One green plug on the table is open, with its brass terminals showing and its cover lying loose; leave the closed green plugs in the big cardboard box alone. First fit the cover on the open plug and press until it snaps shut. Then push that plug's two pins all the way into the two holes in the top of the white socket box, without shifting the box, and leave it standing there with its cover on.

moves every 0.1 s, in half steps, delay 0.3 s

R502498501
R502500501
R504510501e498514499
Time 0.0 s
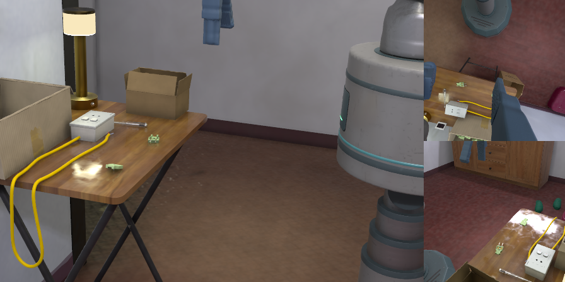C520 R502554548501600500471501404090e569423561

R504522501e500526500
R504536501e498540499
R502544501e494546500
R501552502e492550500
R501550502e494550500
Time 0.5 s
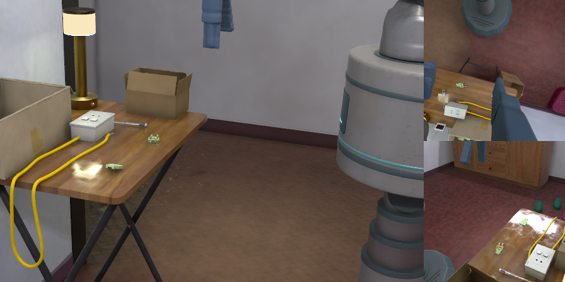C520 R502557548501600500471501404090e569426561

R502548501e496548501
R504544501e498546499
R504542501e498546499
R502542501e498546499
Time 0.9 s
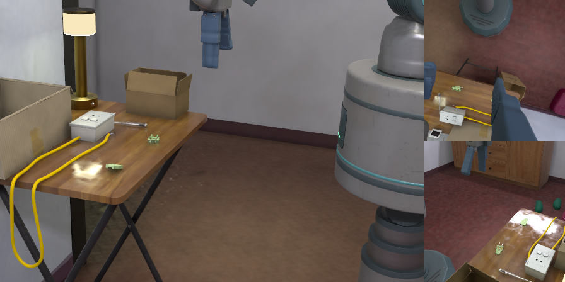C520 R502567548501600500471501404090e568435561

R502542501e498546499
R502542501e498546499
R501540502e500544500
R501538502e500544500
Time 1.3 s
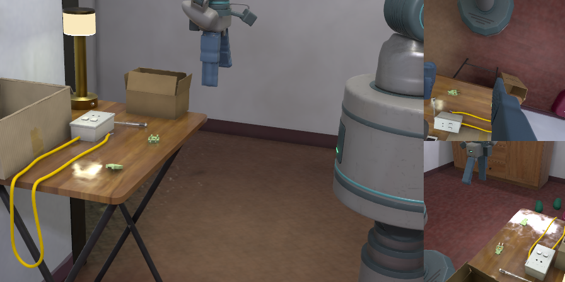C520 R502577548501600500471501404090e568444561

R502538501e500544500
R502540501e500544500
R502544501e498546499
R502540501e500546500
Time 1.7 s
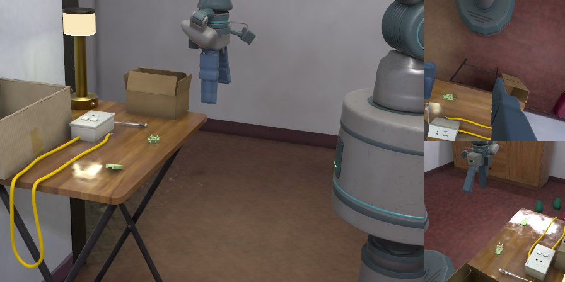C520 R502585548501600500471501404090e568453561

R504530501e506542502
R502516501e506528502
hold
hold
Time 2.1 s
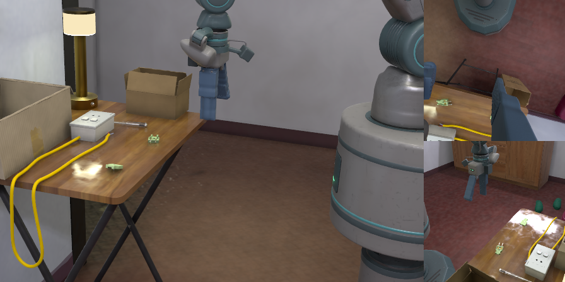C520 R502594548501600500471501404090e568463561

hold
hold
hold
R491500502498490499495
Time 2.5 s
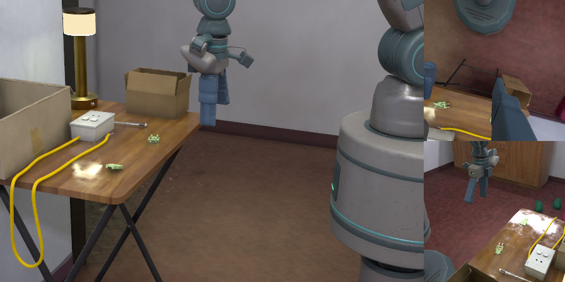C520 R502597548501600500471501404090e569466561

R477500502494476500482
R453504503487454501500
R436506505484436499486
R424506503481426501500
R422506503480424505484
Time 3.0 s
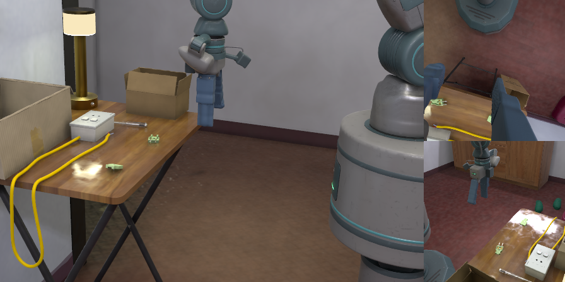C520 R500597548501600499478499402072e567467562

R422506503479422509500
R420506502478422510489
R418506504478424512500
R420506502477424514500
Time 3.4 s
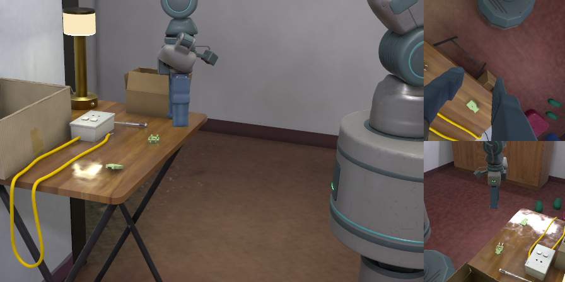C520 R485599548505599487526486404045e556473564

R424508503477428516500
R429514502478432519500
R437528503480444517500
R449540502485458515497
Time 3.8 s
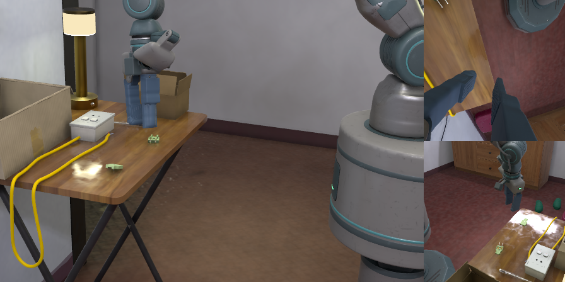C520 R469600549508596474572477434034e542484568

R468540501491476508497
R483530501495488505497
R494514500
hold
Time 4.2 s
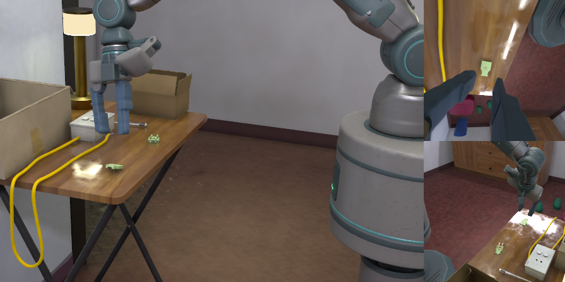C520 R455606549510593465593479472034e531497571

hold
hold
hold
hold
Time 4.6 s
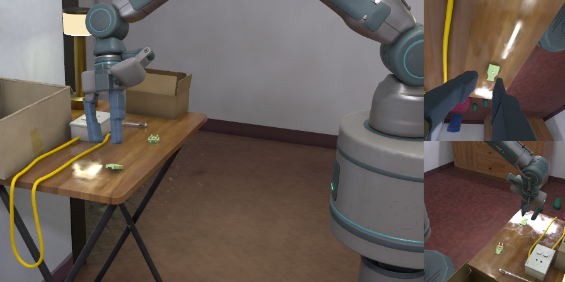C520 R452611549511592463595480477031e528502571

hold
hold
R504494501
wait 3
R504504499
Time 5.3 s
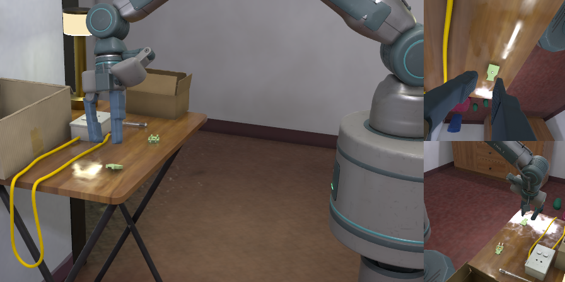C520 R453610549510592463595480477031e528501571

R507510496
R512524489
R513532485
R513538483
R510534486498500499500
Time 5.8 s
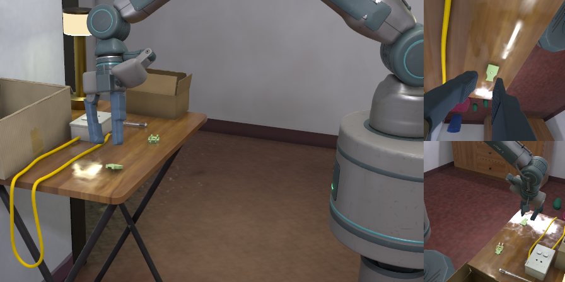C520 R453611549511592463595480477031e528501571

R510528488
R507520491
R504512493
R503508497
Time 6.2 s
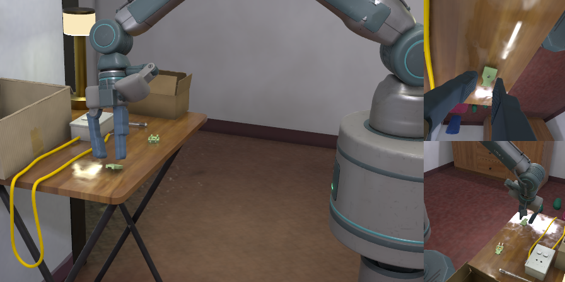C520 R455619545511592463595480477031e526504570

hold
hold
hold
R502496501500500500495
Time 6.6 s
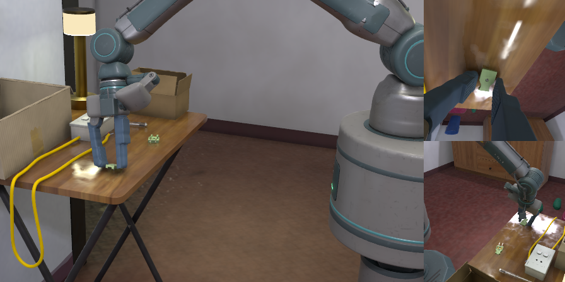C520 R456623544511592463595479477031e525505569

hold
hold
hold
R502496501500500500486
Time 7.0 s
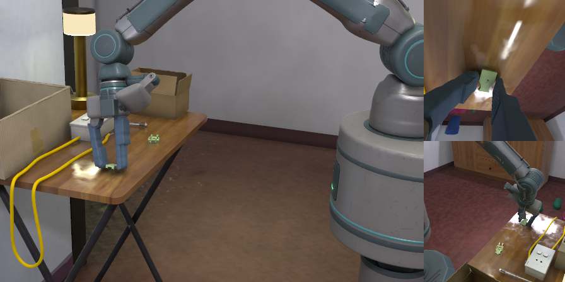C520 R456623544511592463595479477026e525506569

hold
hold
hold
hold
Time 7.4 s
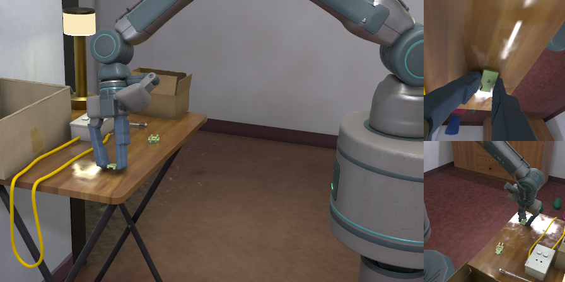C520 R456623544511592463595479477025e525506569

hold
R502490501500502500500
R503480505500504500500
R504470516503518497500
R506468529509538492500
R510474545512562487500
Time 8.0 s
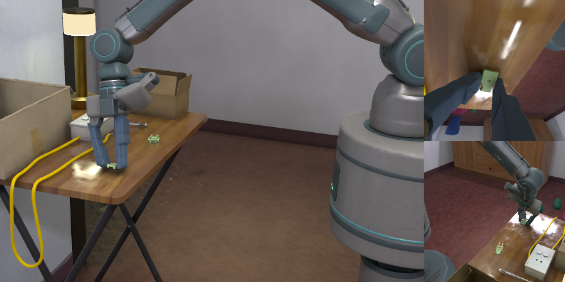C520 R456622544511592463595479476024e525505569

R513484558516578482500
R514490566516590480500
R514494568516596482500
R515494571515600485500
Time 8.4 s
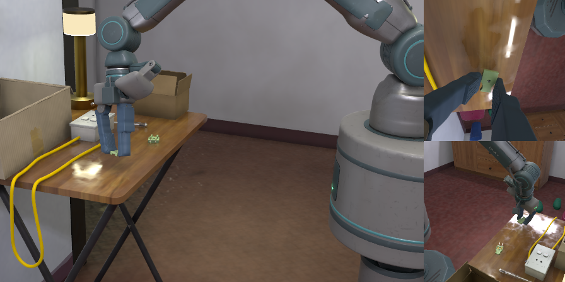C520 R457617550506594466581475447024e529500571

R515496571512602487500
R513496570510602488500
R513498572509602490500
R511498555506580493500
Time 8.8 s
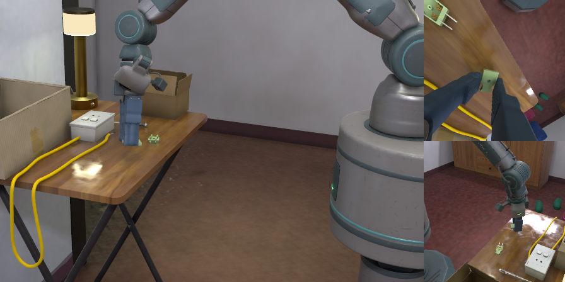C520 R460616564498597475526476406015e534493575

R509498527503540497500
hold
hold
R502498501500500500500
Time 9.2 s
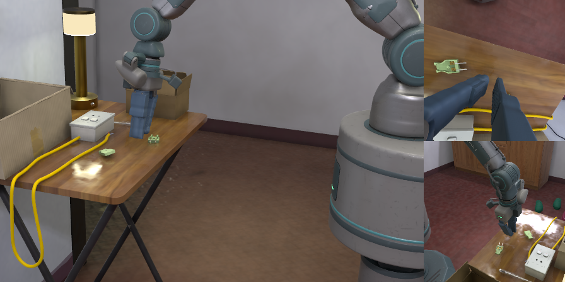C520 R462616577490598483465481408012e538489579

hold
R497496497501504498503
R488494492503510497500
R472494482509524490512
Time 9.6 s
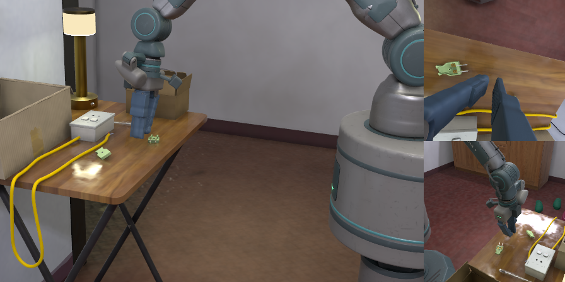C520 R462616577491598484464481408012e539488579

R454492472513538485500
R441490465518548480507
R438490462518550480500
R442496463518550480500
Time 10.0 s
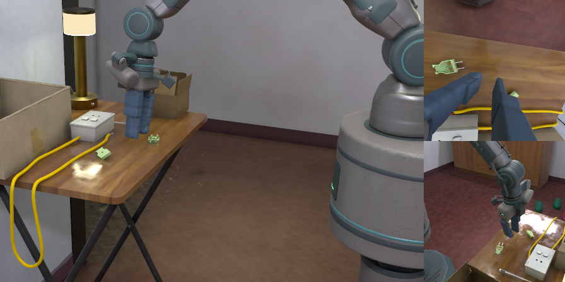C520 R458616574494599488453487413024e537490577

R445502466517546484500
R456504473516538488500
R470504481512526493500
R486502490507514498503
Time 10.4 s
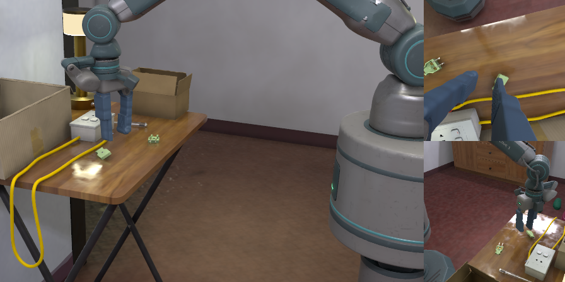C520 R445615567507600501426506433031e527503569

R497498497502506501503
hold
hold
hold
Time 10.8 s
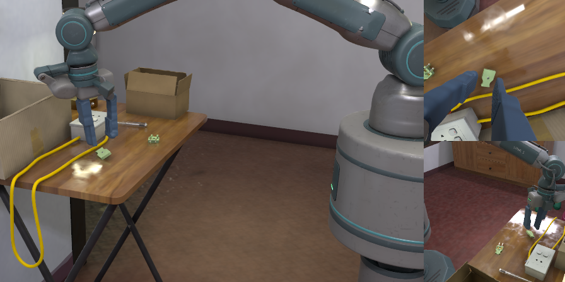C520 R439616563513599508417515447034e520516564

R502498501
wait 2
R503504503
R503514503501500498500
R505524504
R506528502
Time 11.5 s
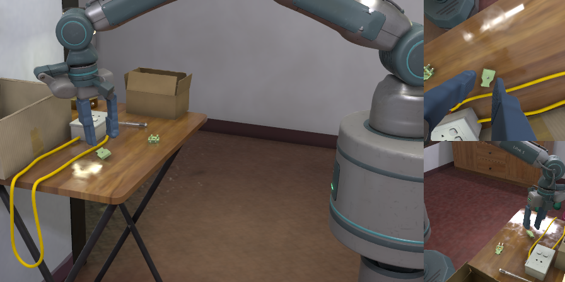C520 R439616563512599507417514447034e520516564

R508526502502500501500
R505524504
R503516503
R503508503
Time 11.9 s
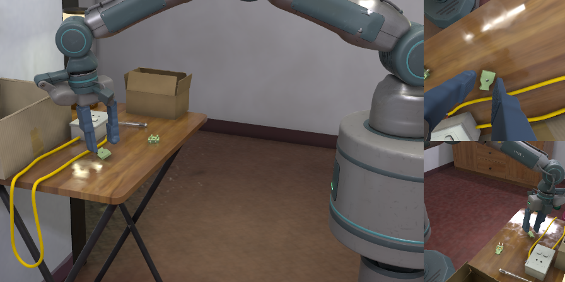C520 R440620564513599508417516447034e519519564

R504502501
hold
hold
R502500501500500500492
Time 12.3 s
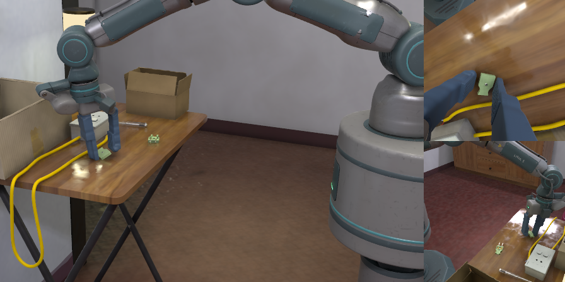C520 R440625564513599509417516447034e518520564

hold
hold
hold
R502500501500500500486
hold
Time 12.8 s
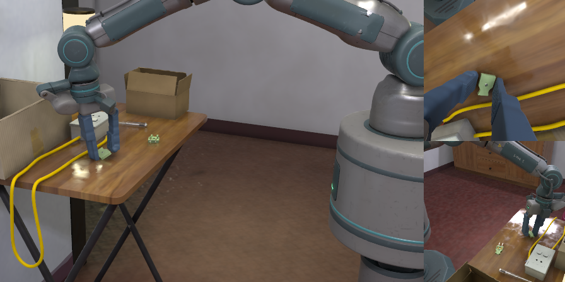C520 R440625564513599509417516447026e518520564

hold
hold
hold
hold
